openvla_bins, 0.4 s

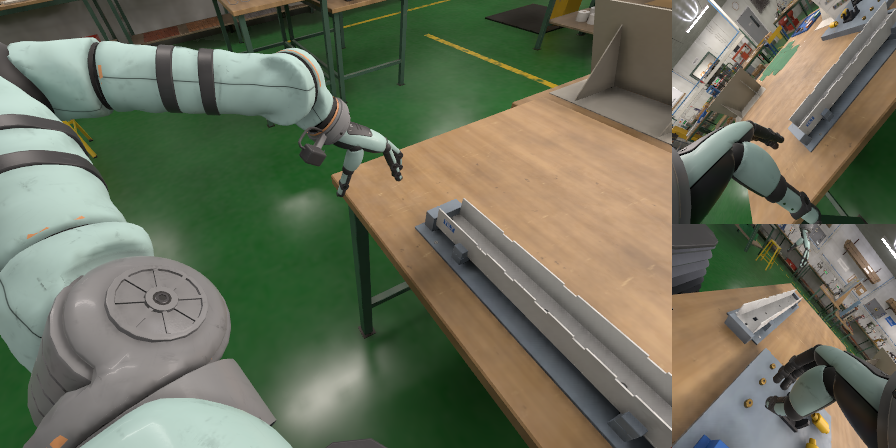R 551 250 223, 10 68 72, -41 -63 65, 18, tips 13 24 105, 20 54 106, 6 55 105. L 55 -68 520, 10 68 73, -94 30 -15, 81, tips 13 10 103, 18 -89 104, 3 -90 105. Base. Head 46 41. Camera 469, -10 -68 -72

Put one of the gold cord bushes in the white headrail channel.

129 134 134 128 128 128 57 128 128 128 128 128 128 128 128 128 128 128 128 128 128 128 255 128 128 128 128 128 128 128 128 128 128 128 128 128 128
